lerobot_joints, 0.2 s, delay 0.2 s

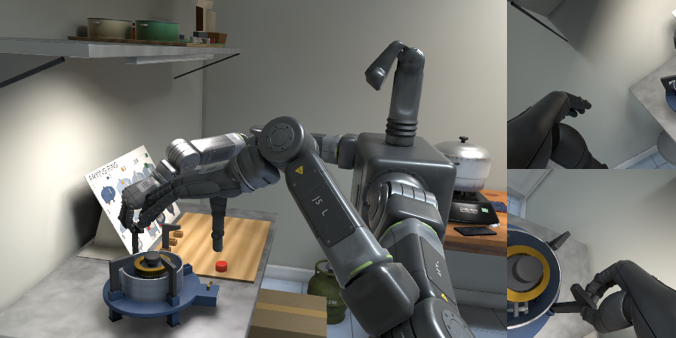R joints 89 18 -90 75 65 -52 8, 622 -1 1043, 28 -17 -94, 62 78 4, 5, tips 16 36 124, 23 56 125, 7 55 125, -11 42 56, -22 42 51. L joints 12 81 28 133 75 -84 38, 372 364 1222, 30 0 -95, -95 0 -30, 96, tips 15 12 123, 21 -106 124, 4 -106 125, -13 -107 122, -28 -104 102. Torso joints 359. Base. Camera 182 963 1510, 13 -95 -28, -99 -16 5
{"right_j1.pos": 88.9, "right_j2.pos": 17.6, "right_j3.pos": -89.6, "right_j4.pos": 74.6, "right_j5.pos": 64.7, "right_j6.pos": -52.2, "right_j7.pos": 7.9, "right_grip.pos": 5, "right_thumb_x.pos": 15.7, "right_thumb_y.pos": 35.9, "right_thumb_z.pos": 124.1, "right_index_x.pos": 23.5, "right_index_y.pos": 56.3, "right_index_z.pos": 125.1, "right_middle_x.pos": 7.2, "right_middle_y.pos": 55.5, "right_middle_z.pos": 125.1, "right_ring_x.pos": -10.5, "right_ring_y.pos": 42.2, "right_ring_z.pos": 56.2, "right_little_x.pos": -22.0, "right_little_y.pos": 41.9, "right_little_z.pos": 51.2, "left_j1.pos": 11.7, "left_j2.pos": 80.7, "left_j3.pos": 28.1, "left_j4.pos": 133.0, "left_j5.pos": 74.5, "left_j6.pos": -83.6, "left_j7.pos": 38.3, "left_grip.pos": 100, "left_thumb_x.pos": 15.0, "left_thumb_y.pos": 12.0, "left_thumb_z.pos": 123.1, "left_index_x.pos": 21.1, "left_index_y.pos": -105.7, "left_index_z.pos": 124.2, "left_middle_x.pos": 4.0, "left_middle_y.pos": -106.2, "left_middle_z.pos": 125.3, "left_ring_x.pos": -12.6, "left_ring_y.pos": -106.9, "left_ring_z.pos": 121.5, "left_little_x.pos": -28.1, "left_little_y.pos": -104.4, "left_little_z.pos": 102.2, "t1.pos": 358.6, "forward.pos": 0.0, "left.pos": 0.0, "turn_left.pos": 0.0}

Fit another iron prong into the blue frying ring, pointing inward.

{"right_j1.pos": 88.6, "right_j2.pos": 17.5, "right_j3.pos": -89.7, "right_j4.pos": 74.8, "right_j5.pos": 63.6, "right_j6.pos": -51.9, "right_j7.pos": 8.9, "right_grip.pos": 0, "right_thumb_x.pos": 16.4, "right_thumb_y.pos": 52.8, "right_thumb_z.pos": 117.5, "right_index_x.pos": 22.0, "right_index_y.pos": 48.6, "right_index_z.pos": 122.1, "right_middle_x.pos": 6.1, "right_middle_y.pos": 46.9, "right_middle_z.pos": 121.1, "right_ring_x.pos": -10.7, "right_ring_y.pos": 42.5, "right_ring_z.pos": 55.8, "right_little_x.pos": -21.3, "right_little_y.pos": 41.0, "right_little_z.pos": 52.0, "left_j1.pos": 11.8, "left_j2.pos": 80.6, "left_j3.pos": 28.1, "left_j4.pos": 133.1, "left_j5.pos": 74.5, "left_j6.pos": -83.7, "left_j7.pos": 38.2, "left_grip.pos": 100, "left_thumb_x.pos": 15.0, "left_thumb_y.pos": 12.0, "left_thumb_z.pos": 123.1, "left_index_x.pos": 21.1, "left_index_y.pos": -105.6, "left_index_z.pos": 124.2, "left_middle_x.pos": 4.0, "left_middle_y.pos": -106.2, "left_middle_z.pos": 125.3, "left_ring_x.pos": -12.6, "left_ring_y.pos": -106.9, "left_ring_z.pos": 121.5, "left_little_x.pos": -28.2, "left_little_y.pos": -104.4, "left_little_z.pos": 102.2, "t1.pos": 358.7, "forward.pos": -0.1, "left.pos": 0.0, "turn_left.pos": 0.0}
